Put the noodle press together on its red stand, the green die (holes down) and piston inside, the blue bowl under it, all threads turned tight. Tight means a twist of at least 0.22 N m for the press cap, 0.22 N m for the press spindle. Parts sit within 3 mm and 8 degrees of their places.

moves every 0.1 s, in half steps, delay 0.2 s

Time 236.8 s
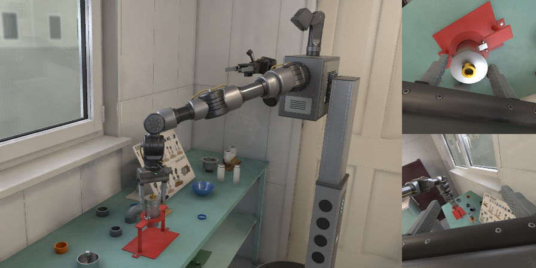C514 R543536753423507436437509577110e612579830 L460646578500600499421500438071e512555602

L502500500500380500500e500500502
L502500500500380500500e500502502
L502500500500378500500e500500502
L500500500500378500500e500498498
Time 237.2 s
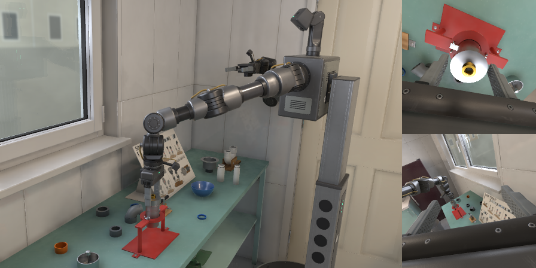C514 R543536753423507436437509577110e612579830 L460646579500600500493500400071e511555602

L500500502500378500500e500500500
L500500500500378500500e498500502
L500500500500386500500
L500498500500426500500e500498500
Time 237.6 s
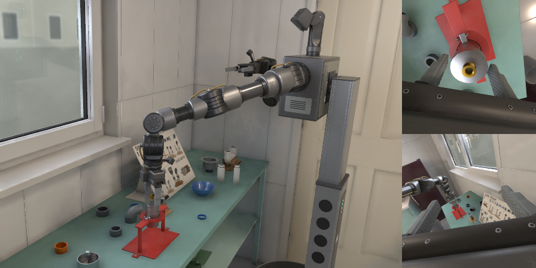C514 R543536753423507436437509577110e612579830 L460646579501600500577499436071e511555602

L502500500500468500500e503498492
hold
L500500500500500502460
L500500502500502500460
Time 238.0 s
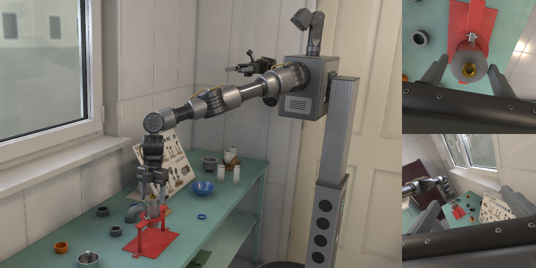C514 R543536753423507436437509577110e612579830 L460646579501600500589500455071e511555602

L500500500500502500460
L500500500500500500490
L500500500500508500490
L500500500500546500490
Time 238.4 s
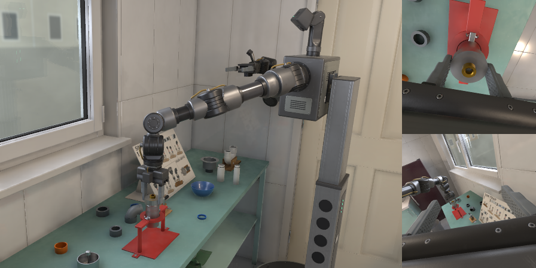C514 R543536753423507436437509577110e612579830 L460646579500600500589500455059e512555602

L500500500500588500500
L500500500500612500500
L500500500500618500500
L500500500500620500500
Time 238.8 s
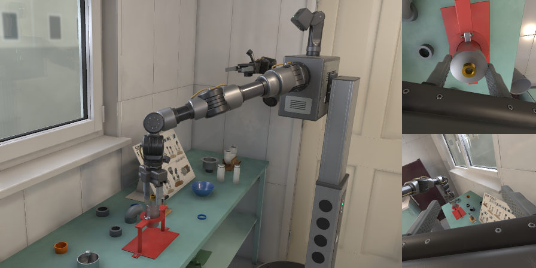C514 R543536753423507436437509577110e612579830 L460646579500600500557500418059e512554600

L500500500500620500500
L500500500500618500500
L500500500500618500500
L500500500500620500500
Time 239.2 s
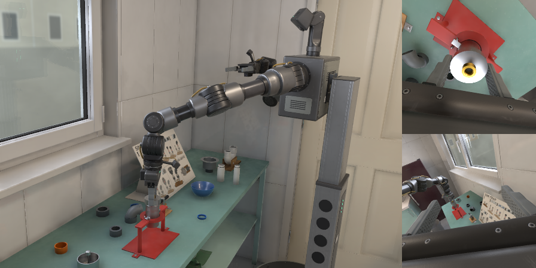C514 R543536753423507436437509577110e612579830 L460646579500600500470500405059e513551598

L500500500500620500500
L500500500500620500500
L500500500500618500500
L500500500500620500500
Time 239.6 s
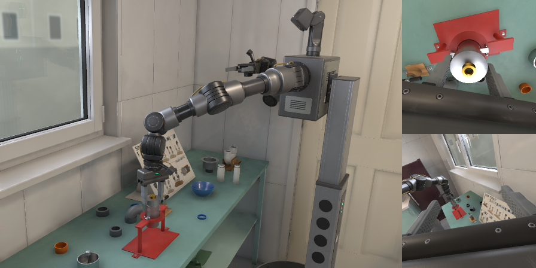C514 R543536753423507436437509577110e612579830 L460646579500600500414500449059e513548597

L500500500500620500500
L500500500500620500500e502496498
L500500500500618500500
L500500500500618500500e502502498
